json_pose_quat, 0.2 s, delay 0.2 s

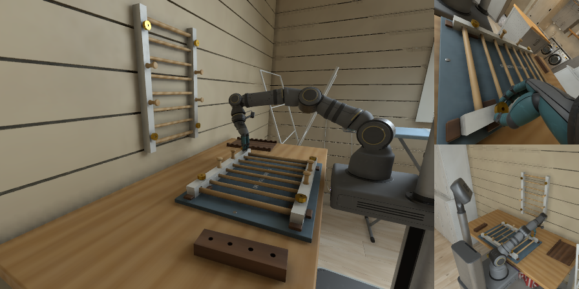R 539 56 64, 2 -11 -99, -57 81 -10, 20, tips 13 22 105, 21 53 106, 6 55 106. Base. Camera 207 930 309, 46 -85 -24, -88 -47 0
{"arm": {"position": [0.539, 0.056, 0.064], "rotation": [0.005, 0.301, -0.952, 0.055], "gripper": 0.020, "thumb": [0.013, 0.022, 0.105], "index": [0.021, 0.053, 0.106], "middle": [0.006, 0.055, 0.106]}, "base": [0.000, 0.000, 0.000]}

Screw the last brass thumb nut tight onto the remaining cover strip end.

{"arm": {"position": [0.540, 0.052, 0.063], "rotation": [0.028, -0.170, -0.984, 0.049], "gripper": 0.003, "thumb": [0.015, 0.042, 0.099], "index": [0.019, 0.043, 0.103], "middle": [0.005, 0.045, 0.102]}}
